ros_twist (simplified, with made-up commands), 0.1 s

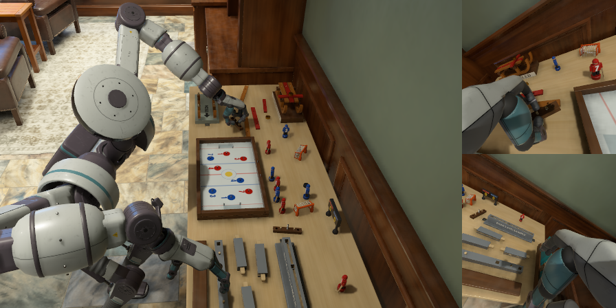R 543 -400 231, 0 0 -100, 100 0 0, 119, tips 21 -14 152, 30 130 154, 6 130 155. L 502 591 54, 7 -4 -100, -79 -61 -3, 5, tips 24 -39 133, 27 -74 135, 9 -54 80. Base. Camera 711 -965 1127, -11 77 -63, 99 16 2

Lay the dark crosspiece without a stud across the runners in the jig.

right_twist: {linear: {x: 0.000, y: 0.000, z: 0.000}, angular: {x: 0.00, y: 0.00, z: 0.00}}
right_gripper: {position: 0.119}
right_thumb: {thumb_x: 0.000, thumb_y: 0.000, thumb_z: 0.000}
right_index: {index_x: 0.000, index_y: 0.000, index_z: 0.000}
right_middle: {middle_x: 0.000, middle_y: 0.000, middle_z: 0.000}
left_twist: {linear: {x: -0.035, y: 0.045, z: 0.211}, angular: {x: 0.01, y: 0.00, z: 0.22}}
left_gripper: {position: 0.000}
left_thumb: {thumb_x: 0.000, thumb_y: 0.000, thumb_z: 0.000}
left_index: {index_x: 0.000, index_y: 0.000, index_z: 0.000}
left_middle: {middle_x: 0.000, middle_y: 0.000, middle_z: 0.000}
cmd_vel: {linear: {x: 0.000, y: 0.000}, angular: {z: 0.00}}
